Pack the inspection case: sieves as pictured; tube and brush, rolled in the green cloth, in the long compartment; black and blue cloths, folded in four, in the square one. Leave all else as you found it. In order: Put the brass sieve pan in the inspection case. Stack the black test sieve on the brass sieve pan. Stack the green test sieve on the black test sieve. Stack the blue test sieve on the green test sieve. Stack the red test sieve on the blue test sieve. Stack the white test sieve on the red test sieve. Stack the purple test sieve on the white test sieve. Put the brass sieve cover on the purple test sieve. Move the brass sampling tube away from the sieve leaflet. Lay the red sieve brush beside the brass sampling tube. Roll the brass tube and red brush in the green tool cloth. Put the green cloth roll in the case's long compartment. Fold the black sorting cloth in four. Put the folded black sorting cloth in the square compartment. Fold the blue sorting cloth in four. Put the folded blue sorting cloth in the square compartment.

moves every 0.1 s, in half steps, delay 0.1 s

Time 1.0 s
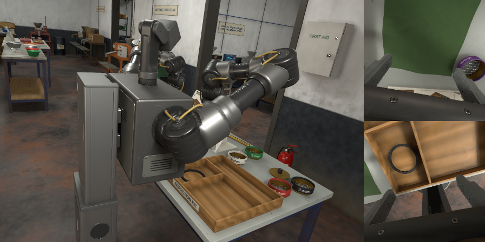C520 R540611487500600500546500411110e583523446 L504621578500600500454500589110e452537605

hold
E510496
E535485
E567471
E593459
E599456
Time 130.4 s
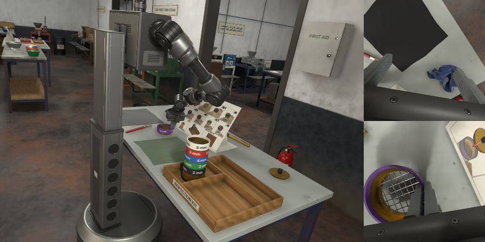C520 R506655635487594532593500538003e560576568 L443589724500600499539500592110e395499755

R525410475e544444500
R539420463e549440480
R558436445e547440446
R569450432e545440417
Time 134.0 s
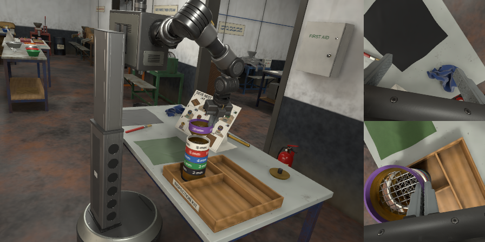C520 R547601511490594532596501529003e511495468 L443589724500600499539500592110e395499755

hold
R500506500
R500512500
R500520500
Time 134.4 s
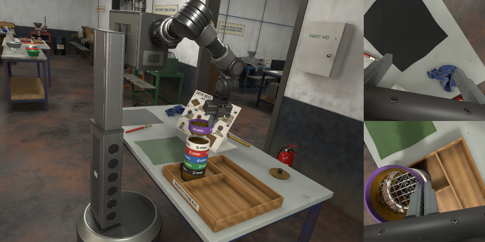C520 R547602511490594532596500529003e511496468 L443589724500600499539500592110e395499755

R498526500
R498530500
R498530500
R500528500
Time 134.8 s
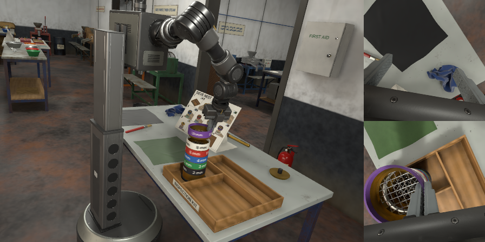C520 R547607511490594532596501529003e513498468 L443589724500600499539500592110e395499755

R500524500
R500520498
R500516498
R500512500
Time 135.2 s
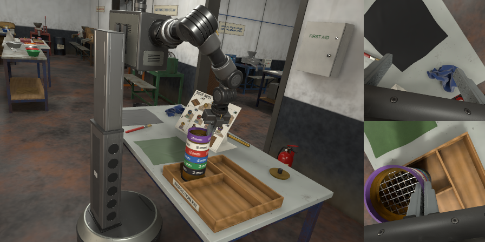C520 R547612511490594532596501529003e517500469 L443589724500600499539500592110e395499755

R500508502
hold
hold
hold
R498500500502500498523
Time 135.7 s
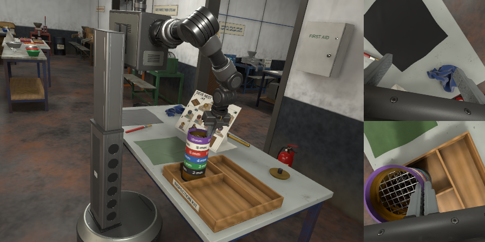C520 R547613511489594532596501529003e518501469 L443589724500600499539500592110e395499755

hold
hold
hold
hold
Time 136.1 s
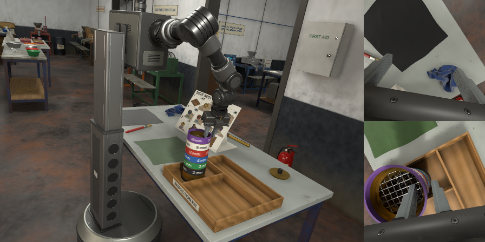C520 R547613511490594533596500529026e517501469 L443589724500600499539500592110e395499755

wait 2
R502480498
R504458497e478488497
R511436495
R518428498500502500500
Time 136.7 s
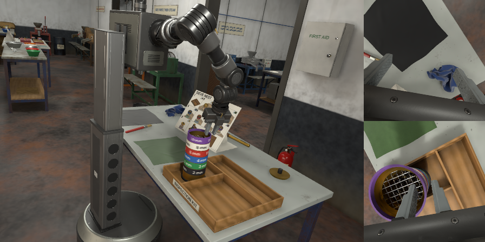C520 R548607510490594533596500529026e513498468 L443589724500600500539500592110e395499755

R538442505502512500500
R558466516504524501500
R581494525504534501500
R591508528506538501500
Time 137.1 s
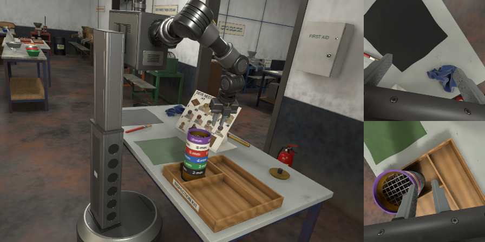C520 R556598512494593535598499519026e513496468 L442589724500600499539500592110e395499755

R595516529506538501500e547538508
R593516528506538501500e547538510
R589516528504538499500
R585518527504538499500
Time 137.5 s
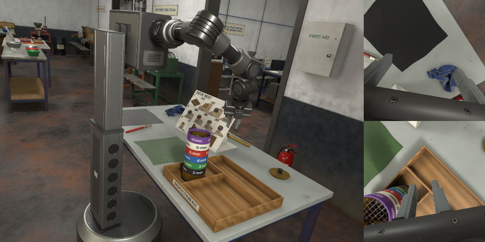C520 R576602518504592539600500490026e524504471 L443589724500600499539500592110e395499755

R583522525504540499500
R583528525504540499503
R578532522504540499500
R574534520503538496506
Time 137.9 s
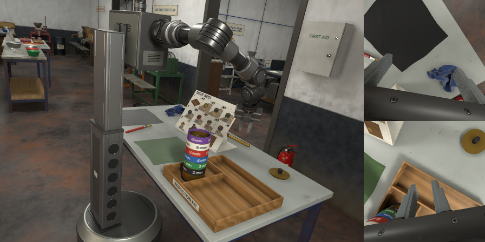C520 R592607523515591539593501464029e534509475 L443589724500600499539500592110e395499755

R568536519503538496500
R566540519501540496500
R562544516501540496500
R560546516501540496505
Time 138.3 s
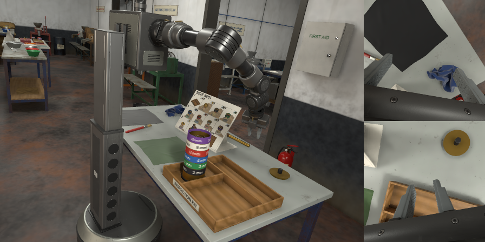C520 R605615527526590535581500441032e543513480 L442589724500600499539500592110e395499755

R561548514501538496500
R561546514501538496500
R559548514500538498500
R559548514502540498505
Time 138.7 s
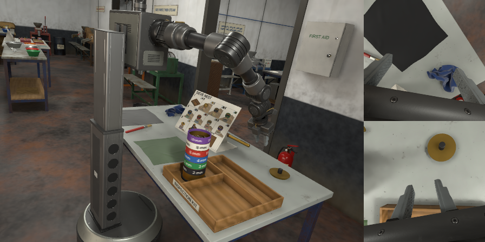C520 R616623529535589529566499425037e551516486 L443589724500600499539500592110e395499755

R558548516503540496500
R559546514501540496500
R559546514501540496500e550534563
R559546514500538498505
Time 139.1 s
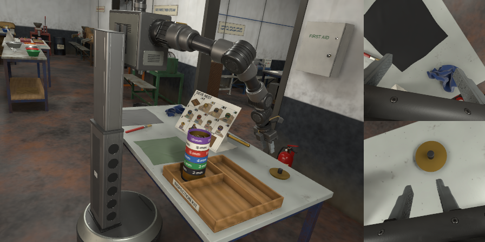C520 R629633532544588518540499408042e563524499 L443589724500600499539500592110e395499755

R559546514501538496500
R555548513500538498500
R549542512500536498500
R541534509500530498503
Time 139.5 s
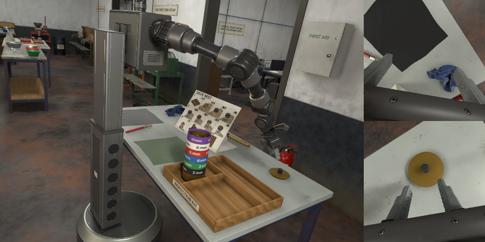C520 R639641535548587509519500402047e569531509 L443589724500600499539500592110e395499755

R531526506500522498500
R522520503500516498500
R512510502
hold
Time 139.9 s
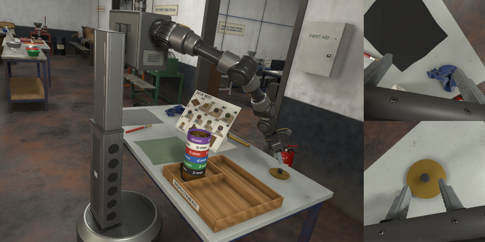C520 R645646536550587502504500400050e572538519 L443589724500600499539500592110e395499755

hold
hold
R506510501
R512524502
R520542503
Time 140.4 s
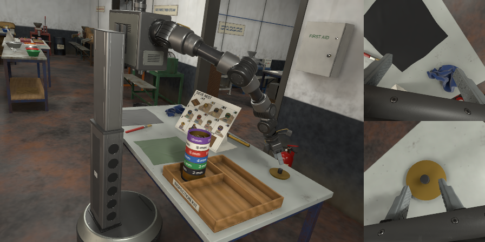C520 R646648536550587502504500400050e572539520 L442589724500600499539500592110e395499755

R524552499
R524554499
R518550500
R512540502
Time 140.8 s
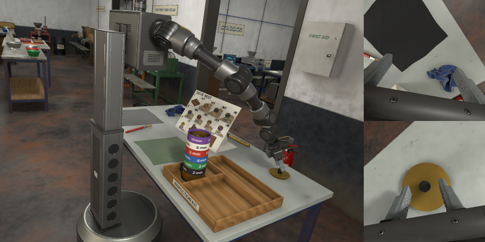C520 R651658536549587502504500400050e572553533 L443589724500600499539500592110e395499755

R506528501
R502514498
hold
hold
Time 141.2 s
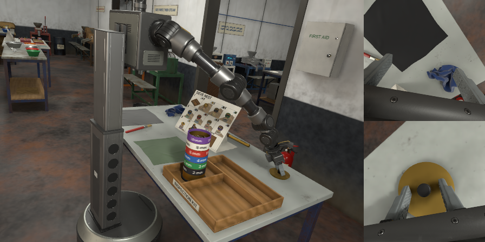C520 R651662536550587502504500400050e569560538 L443589724500600499539500592110e395499755

R500500500
hold
R500500500500502500460
R500500500500502500460
R500500500500500500460
R500500500500500500468
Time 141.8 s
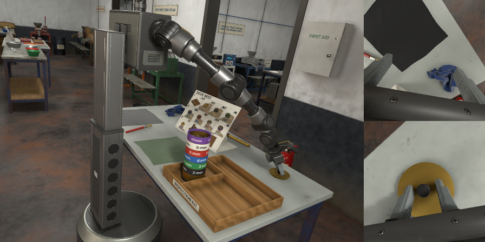C520 R652662536550587502503500400025e569560538 L443589724500600499539500592110e395499755

hold
hold
hold
hold
R498482502
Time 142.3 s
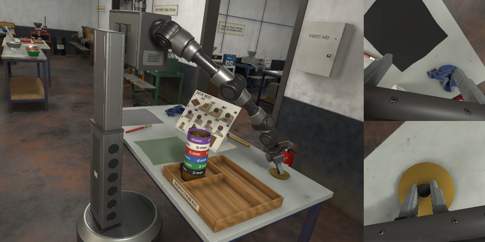C520 R652662536550587502503500400021e569560539 L443589724500600499539500592110e395499755

R496458501
R494426497e528402429
R488406498
R482396496
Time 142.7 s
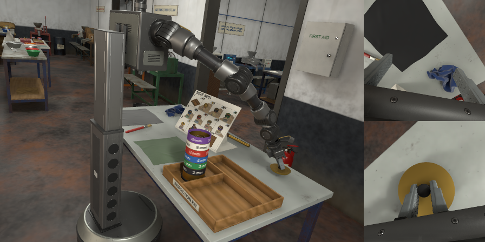C520 R651653536550587501503500400021e572550531 L443589724500600499539501592110e395499755

R476398495500496500500
R467410492500486500500
R455426490500472502500
R445442487500464502500
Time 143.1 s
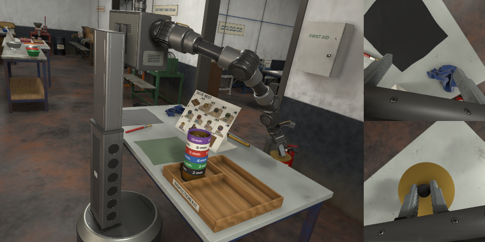C520 R645635535550587504509499400021e572531514 L443589724500600499539501592110e395499755

R438450482502460500500
R434454479502458500500
R432456481502458500500
R432456483500458500500
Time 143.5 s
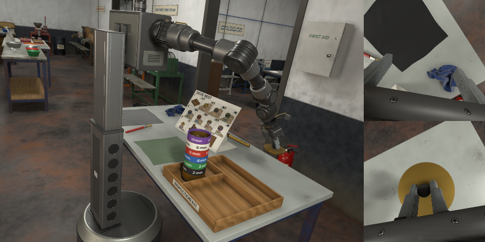C520 R633625532547587517535500406021e563522499 L443589724500600499539500592110e395499755

R430458481500460500500
R432456481500460500500
R432458481502460500500
R430458481500458500500
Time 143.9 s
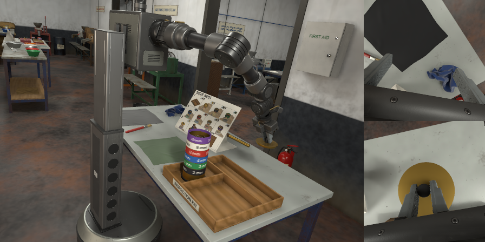C520 R618616528539587530561500421021e548515484 L443589724500600499539500592110e395499755

R430458479500458500500e437484457
R428458478500458500500e435486459
R430458481502460500500
R426460480502460502500
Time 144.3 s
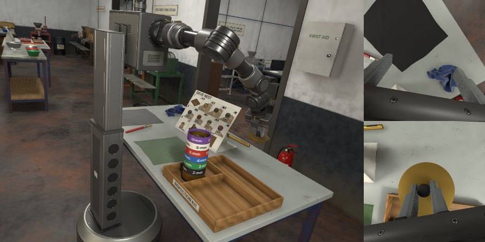C520 R606609525531587539578500438021e539513477 L443589724500600499539500592110e395499755

R426464480500458502500
R426468480500458500500
R426470482500458500500
R422474482500460502500
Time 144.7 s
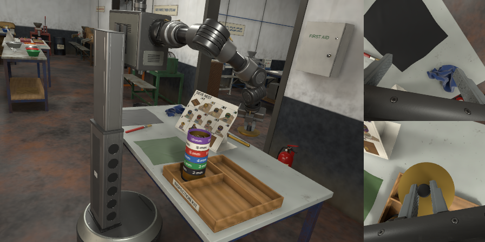C520 R590601521518587547594500465021e526507471 L443589724500600499539500592110e395499755

R422476482500460502500
R421478484502460500500e463480489
R423480484502460500500
R421482484500458500500
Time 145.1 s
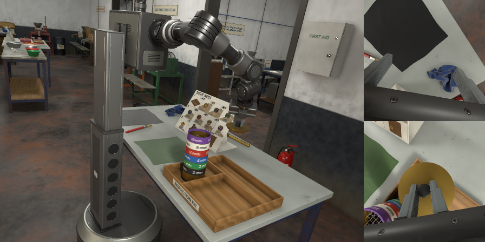C520 R575597517504587550600500491021e519502469 L443589724500600499539500592110e395499755

R420484481500458502500
R419484483500460502500
R419482483500460500500
R419482483500460500500
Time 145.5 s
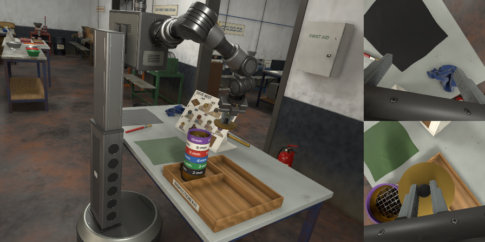C520 R559594514491587549598500519021e514496469 L443589724500600499539500592110e395499755

R419482483502460500500e480470501
R420482481500460502500e480472501
R424486482500460500500
R434500483500464500500
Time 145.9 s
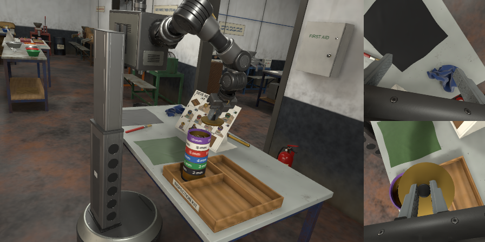C520 R544591511478587544589500545021e510490469 L443589724500600499539500592110e395499755

R446516485500470502500
R462528485500478502500
R478530487500484500500
R489522492
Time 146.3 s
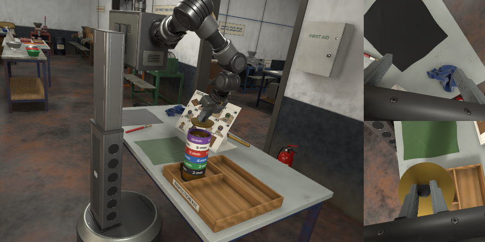C520 R535594508471587540581500558021e511489469 L442589724500600499539500592110e395499755

R494508497500496500500
R498500500
hold
hold
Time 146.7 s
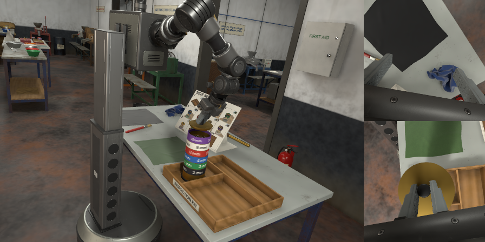C520 R534596507470587540580500560021e513489470 L443589724500600499539500592110e395499755

R502504500
R502510500
R500516500
R500520500
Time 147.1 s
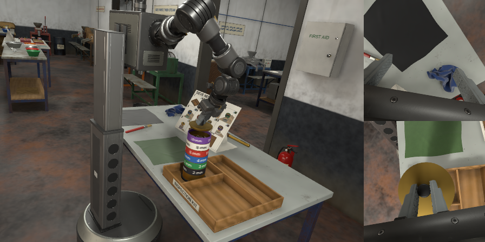C520 R535597507470587540580500560021e513490470 L443589724500600499539500592110e395499755

R500522500
R500524500
R500522498
R500520500
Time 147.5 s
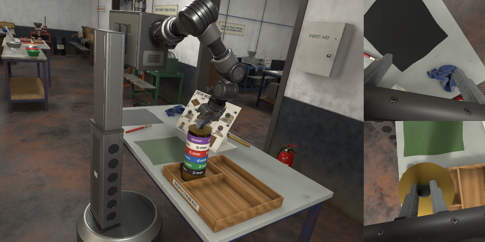C520 R535603507470587540580500560021e516493470 L443589724500600499539500592110e395499755

R500516500
R500514500
R500510498
R500508500
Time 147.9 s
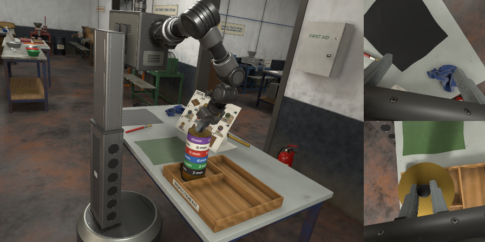C520 R535606507470587540580500560021e518495470 L443589724500600499539500592110e395499755

hold
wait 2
R500502500
R498506502
R498510502
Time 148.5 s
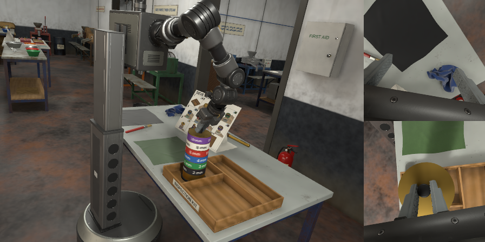C520 R535606507470587540580500560021e518495470 L443589724500600499539500592110e395499755

R498512502
hold
hold
R498506502
R500502502
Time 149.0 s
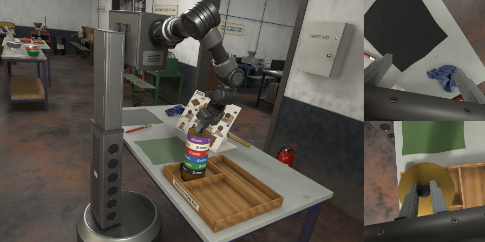C520 R535606507470587540580500560021e518495470 L442589724500600499539501592110e395499755

R500496500
R500494500
hold
hold
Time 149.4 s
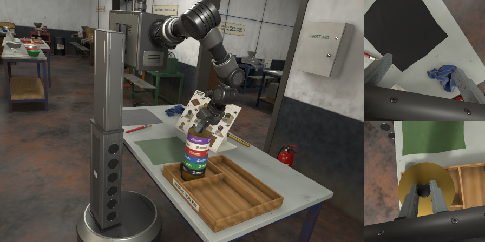C520 R535606507470587540580500560021e518495470 L443589724500600500539500592110e395499755

hold
R500498500
hold
R500500500
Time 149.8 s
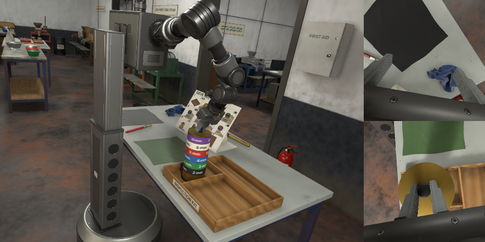C520 R535605507470587540580500560021e518494470 L443589724500600499539500592110e395499755

R500504500
R500504500
hold
R500502500500500500527
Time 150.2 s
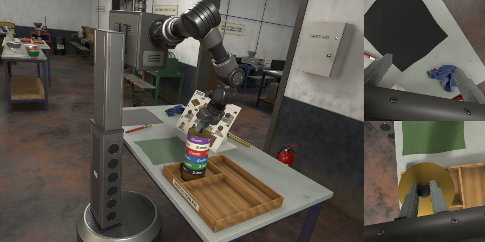C520 R535606507470587540580500560021e518495470 L443589724500600499539500592110e395499755

hold
hold
hold
hold
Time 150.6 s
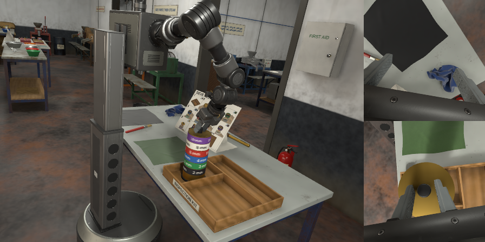C520 R535606507470587540580500560043e518495470 L443589724500600499539500592110e395499755

hold
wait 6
R501480496e484494496
R505460493
R513436492
